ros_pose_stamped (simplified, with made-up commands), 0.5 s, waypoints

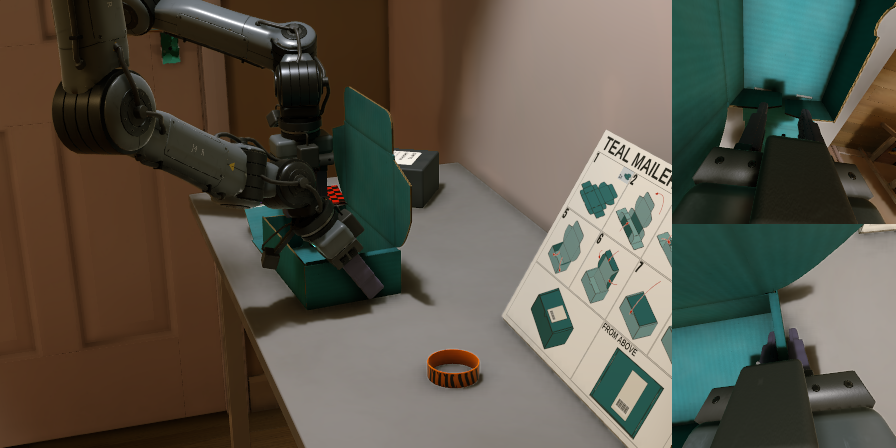R 418 -125 24, 56 -4 -82, 4 -100 8, 16. L 384 104 76, 0 0 -100, -100 -3 0, 45. Base. Camera -63 -1580 706, 27 90 -36, 95 -30 -4
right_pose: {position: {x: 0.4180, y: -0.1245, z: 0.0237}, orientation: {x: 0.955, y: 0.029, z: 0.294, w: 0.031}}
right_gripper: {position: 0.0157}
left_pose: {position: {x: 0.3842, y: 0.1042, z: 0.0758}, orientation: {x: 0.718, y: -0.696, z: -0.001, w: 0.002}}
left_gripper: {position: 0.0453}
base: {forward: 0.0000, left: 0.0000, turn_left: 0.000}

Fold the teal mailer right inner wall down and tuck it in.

right_pose: {position: {x: 0.4180, y: -0.1245, z: 0.0297}, orientation: {x: 0.949, y: 0.035, z: 0.311, w: 0.041}}
right_gripper: {position: 0.0085}
left_pose: {position: {x: 0.3810, y: 0.1058, z: 0.0676}, orientation: {x: 0.720, y: -0.694, z: 0.000, w: 0.001}}
left_gripper: {position: 0.0457}
base: {forward: -0.0001, left: 0.0003, turn_left: 0.000}
